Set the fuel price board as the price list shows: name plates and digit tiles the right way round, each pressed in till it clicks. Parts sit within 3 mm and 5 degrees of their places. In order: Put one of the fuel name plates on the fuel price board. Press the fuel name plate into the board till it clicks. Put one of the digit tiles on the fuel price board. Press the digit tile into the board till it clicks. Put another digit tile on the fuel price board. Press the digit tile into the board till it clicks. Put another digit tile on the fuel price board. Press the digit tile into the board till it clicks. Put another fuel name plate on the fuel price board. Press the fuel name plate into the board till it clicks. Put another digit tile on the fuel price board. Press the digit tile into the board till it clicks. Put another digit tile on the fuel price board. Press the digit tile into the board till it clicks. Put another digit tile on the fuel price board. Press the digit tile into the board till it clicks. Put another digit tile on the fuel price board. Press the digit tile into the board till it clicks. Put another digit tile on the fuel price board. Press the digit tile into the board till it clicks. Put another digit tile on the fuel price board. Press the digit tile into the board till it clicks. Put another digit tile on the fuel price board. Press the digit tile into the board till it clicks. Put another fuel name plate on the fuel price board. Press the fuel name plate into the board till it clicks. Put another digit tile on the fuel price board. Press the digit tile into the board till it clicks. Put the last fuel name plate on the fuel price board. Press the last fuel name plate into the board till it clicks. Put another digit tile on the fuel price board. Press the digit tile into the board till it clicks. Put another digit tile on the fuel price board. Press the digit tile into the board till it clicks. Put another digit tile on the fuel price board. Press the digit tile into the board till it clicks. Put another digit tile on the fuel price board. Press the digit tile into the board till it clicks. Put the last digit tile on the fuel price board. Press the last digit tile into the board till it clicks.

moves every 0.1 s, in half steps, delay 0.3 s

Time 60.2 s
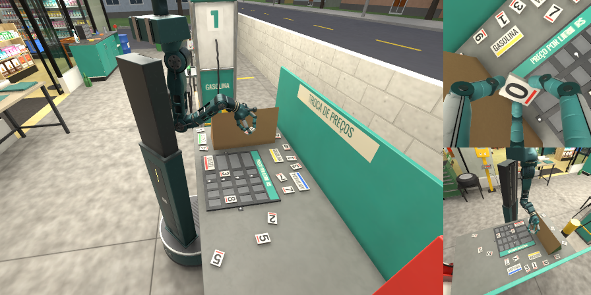C537 R534659499542590493418535454043t500471652i525514652m472516652e438646503

R427560414502518524500i491497497m509498497
R430556411504518520500i491497497m509498497
R430550406507518517500i492497497m509498497
R431546401508518514500i492497498m508498498
R433546400507518512500i492497498m508498498
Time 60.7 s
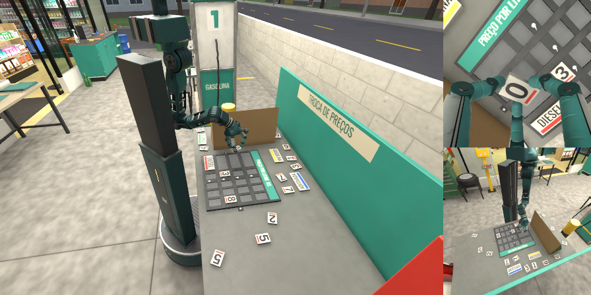C537 R514676479518598490407514465043t500471652i525514652m473516652e434645510

R434544397506516510500i492497497m508498498
R435542399505514509500i491497497m508498498
R441538409505510509500i491497497m509498498
R448532423505506509500i491497497m509498498
R462522443502504508500i491497497m509498498
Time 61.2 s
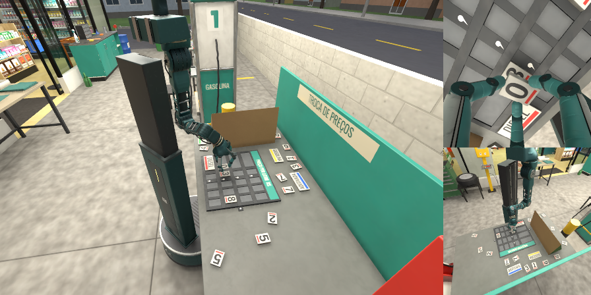C537 R496689455506600496402505480043t500471652i525514652m473516652e443646509

R475514463i491497497m509498497
R489506483499502503500i492497497m509498497
Ri492497497m509498497
Ri492497497m508499498
R500500500i492497497m508499498
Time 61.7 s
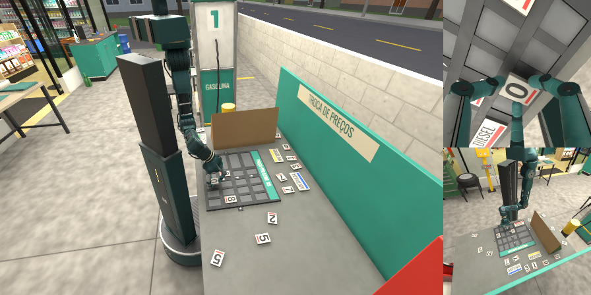C537 R484696438501600500401501486043t500471652i525514652m473516652e448646498

Ri491497497m509498498
R500510500i491497497m509498498
R500518500i491497497m509498497
R498518501i491497497m509498497
R498512501t500503499i494498498m507499498
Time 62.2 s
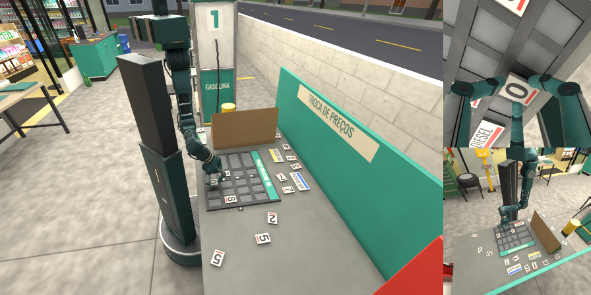C537 R483696437500600500401500486043t500471652i525514652m473516652e448646498

R500506500t500501500i498499500m502500500
Rt500499500i501500500m499500500
Rt500499500m499501500
Rt500498500i501501500m499501500
Rt500497500i502501500m498501500
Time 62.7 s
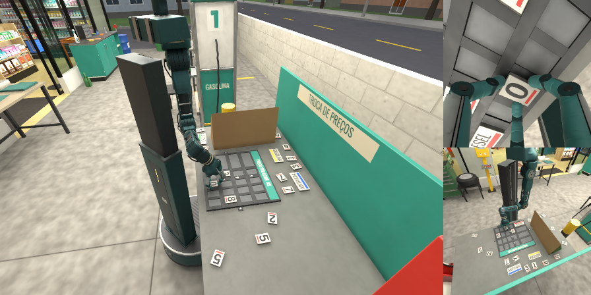C537 R483700437500600500401500487044t500470652i525515652m472516652e448646498

Ri502501500m498501500
hold
R500498500t500499500i502501500m501500500
R500486500t500499500i502501500m501500500
R500476500t500503500i497499500m503499500
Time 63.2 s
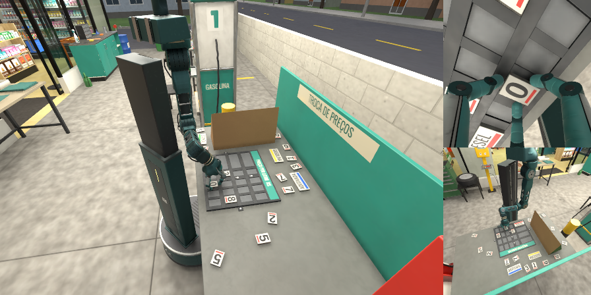C537 R483700437500600500401500487050t500467652i528516652m470518653e448646498

R498480501t500509500i492495500m507496500
R497492502t500512500i490494500m511494500
R497500502t500507500i494497500m511494500
R497502502t500503499i495497498m505497498
Rt500502500i498499500m502499500
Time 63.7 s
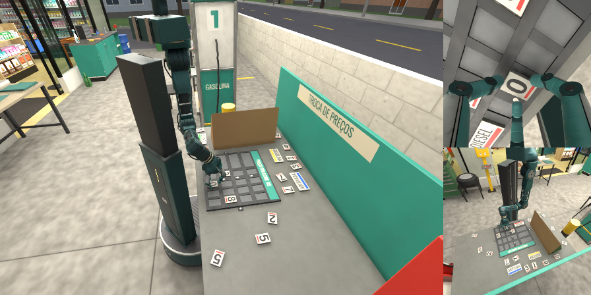C537 R483696437500600499401500486045t500470652i526515653m472516653e448646498

Ri498499500m502499500
R500502500t500504498i495497498m506497498
R500504500t500501500i499500500m501500500
R500508500t500503499i496498499m503498499
R500512500t500499501i501501501m498501501
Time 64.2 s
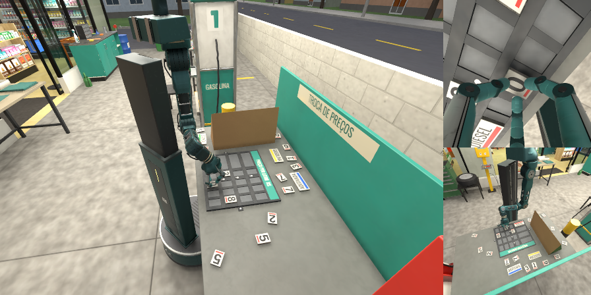C537 R482697437500600499401500486027t500478652i519511652m481511652e448646499

R500520500t500501500i499499500m502499500
R500522500t500499501i502501501m498501501
R498524501
Rt500500501i499500500m501500500
Rt500503499i495497498m505497498
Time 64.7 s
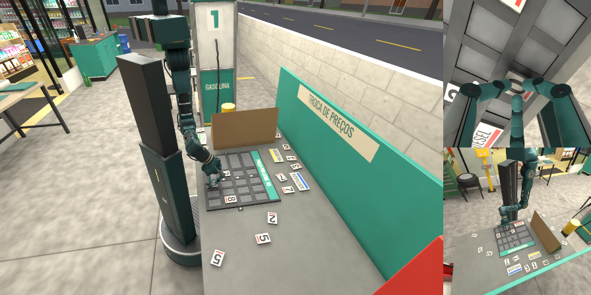C537 R482698437500600499401500487020t500481651i516509651m484509651e448646499

hold
R498518501i496498499m504498499
R496498500t500493502i507504502m493504502
R498478501t500476504i522513504m478513504
R521470513501500502500t500469503i531518503m469518503
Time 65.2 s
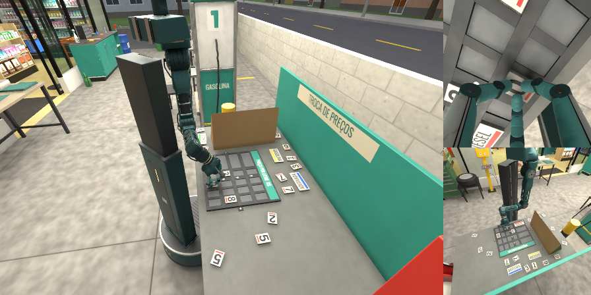C537 R483699437502600499401502486014t500483650i512507650m487507649e448646499

R550472529t500474500i526515501m475515501
R580478549501498502500
R600480561
R608484566502498499500
R609490565
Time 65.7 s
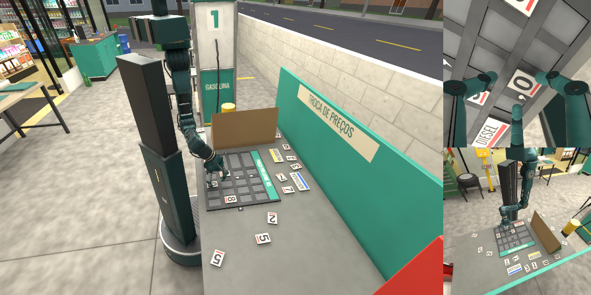C537 R487694440500600500401500486074t500453653i539522653m461522653e448646499

R609496565503500498500
R609498568
R609500570502500499500
R608502571
R608502571
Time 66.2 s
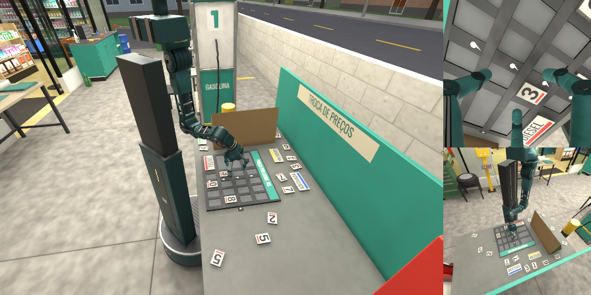C537 R514691456499600501401499485087t500448652i545526653m455526652e451646498

R608502571501502497500
R608502571
R605504570499504498500
R606504572
R604506573499504498500
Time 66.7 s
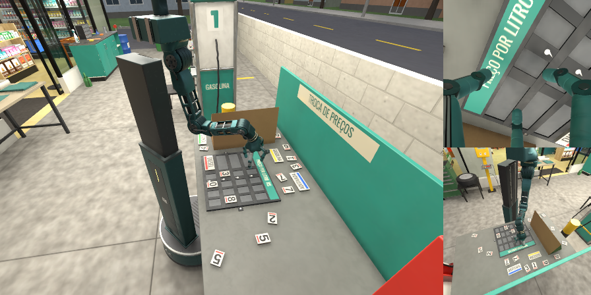C537 R541692474499600502401499486087t500448652i545526653m455526652e464644495

R593506565499504498500
R577508553499504498500
R555506538
R537504525500502496500
R517500511
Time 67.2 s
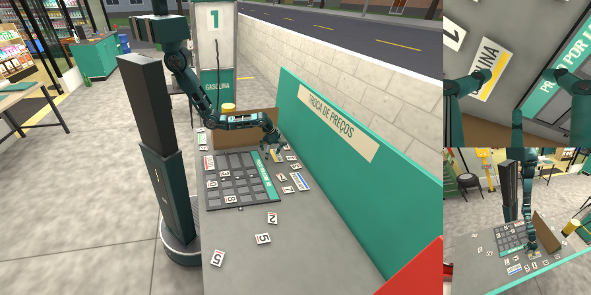C537 R567693492498600501401499489087t500448652i545526653m455526652e485637497

hold
hold
hold
R500524500
R501546502
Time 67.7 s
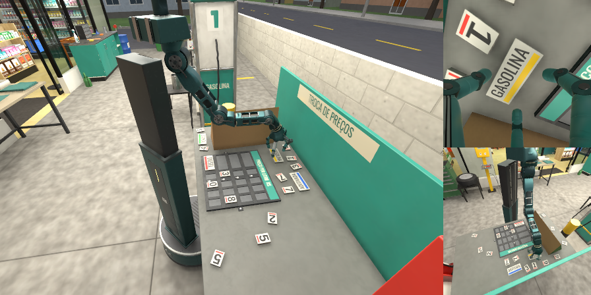C537 R576694498500600500400500490087t500448652i545526653m455526652e492633499

R499548503
R500532500
R497516499
R497506499
hold
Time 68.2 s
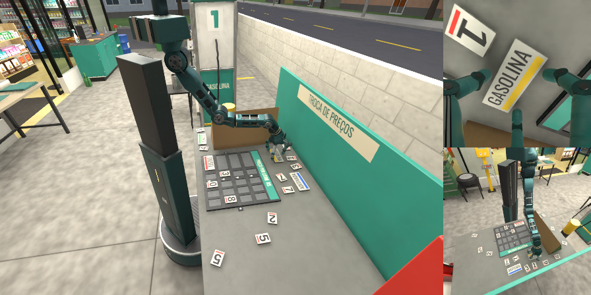C537 R576701498500600500400500490087t500448652i545526653m455526652e493633499

R500500500t500503500i498499500m502499500
Rt500509500i493496500m507496500
Rt500501500i499499500m501499500
Rt500504499i494497499m506497499
Rt500507499i491495498m509495498
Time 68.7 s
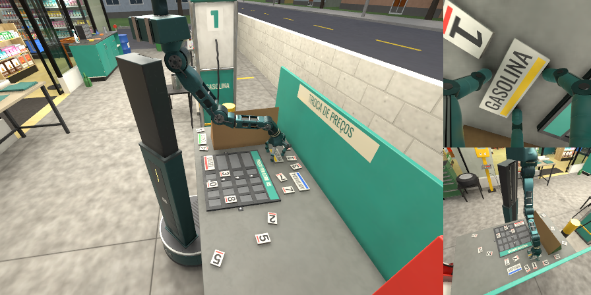C537 R576703498500600500400500490086t500449652i545526653m456526652e493633499

Rt500509499i489494498m511494498
R500498500t500510499i491495499m509494499
R500488500
R500478500
R500466500m507495499
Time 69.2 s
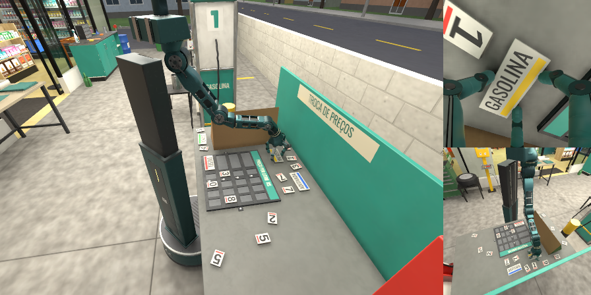C537 R576703498500600500400500490073t500453652i538522652m462522652e493633499

R500460500
R500470500
Ri494495499m506495499
Ri494495499m506494499
Ri494495499m506494499
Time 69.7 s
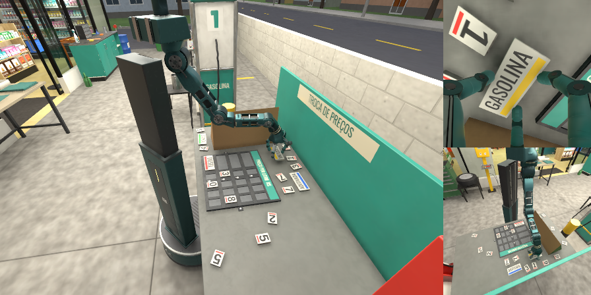C537 R576697498501600500400501490072t500453652i537521652m463521652e492633499

R498498501i494494499m506494499
R483492498500498500500i494494499m506494499
R464488493500496500500i495494499m506494499
R439486486500496500500i495494499m506493499
R420486483500496500500i495494499m506493499
R403492481i495493499m506493498
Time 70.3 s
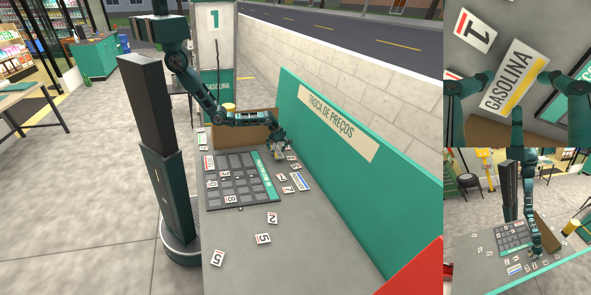C537 R575695498500600500401500490072t500453652i537521652m463521652e491634499

R395498480501498502500i495493499m505493498
R393502479501498502500i495493499m505493498
R395504480i496493499m505493499
R406512483499498503500i496493499m505493499
R422518486i496493499m505493499
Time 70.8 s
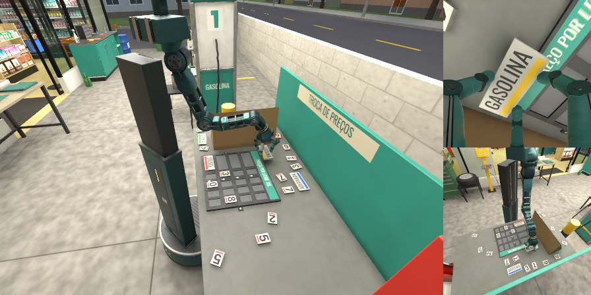C537 R554692494501600500401501487071t500453652i537521652m463521652e471643499

R444520490i496493499m505493499
R465516494i496493499m505493499
R485508497i496493499m504492499
R495502498i496493499m504492499
Ri497493499m504492499
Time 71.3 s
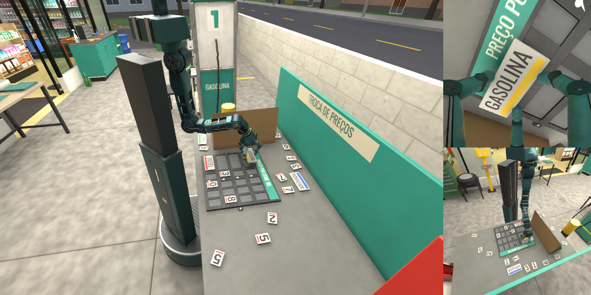C537 R532695490500600500401500485072t500453652i537521652m463521652e451646501

Ri497493499m504492499
R500502500i497493499m504492499
R500508500i497493499m504492499
R501516502i497493499m504492499
R501516502i497493499m504492499
R498514501t500507499i498495499m503494499
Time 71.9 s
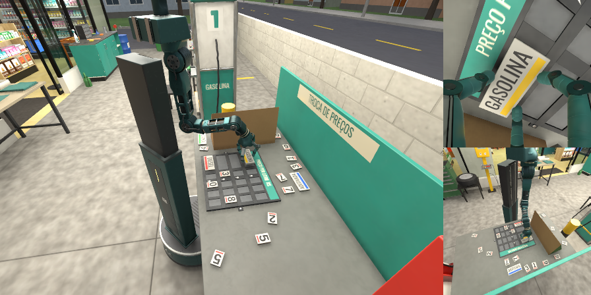C537 R530697489500600500401500485072t500453652i537521652m463521652e449646501

Rt500502500i499498500m501498500
Rt500499500i501500500m499500500
Rt500499500i501501500m499501500
Rt500499500i502501500m498501500
Rt500498500i502501500m498501500
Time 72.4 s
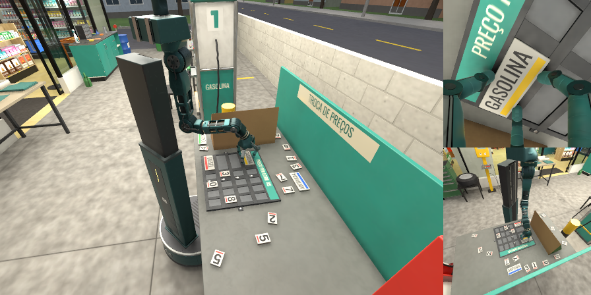C537 R530700489500600500401500485072t500453652i537522652m463521652e448646501

Rt500497500i503502500m497502500
Rt500498500
R500498500t500501500i503502500m497502500
R500488500
R502476499t500503500i497498500m503498500
R504480500t500507500i492495500m508495500
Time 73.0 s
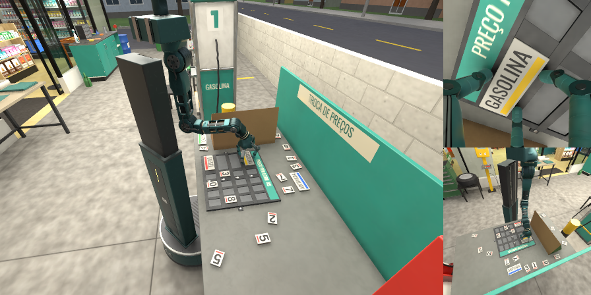C537 R530700489500600500401500485080t500449653i541524652m459523652e448646501

R507492501t500512500i490494500m510494500
R508500502t500512500i490494500m510494500
R508500502t500512500i490494500m510494500
Rt500502499i497498499m503498499
Rt500506499i493496498m507496498
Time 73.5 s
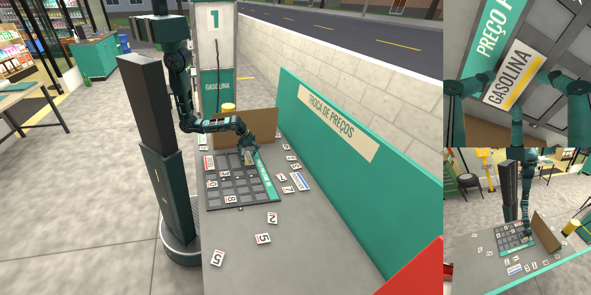C537 R531696489500600500401500485067t500457653i536521652m465520653e449646501

R500502500t500504500i498499500m502499500
Rt500503500i498499500m503498500
R500502500i501500501m500500501
R500502500t500501500i499499500m501499500
R500508500t500505499i494497499m505497499
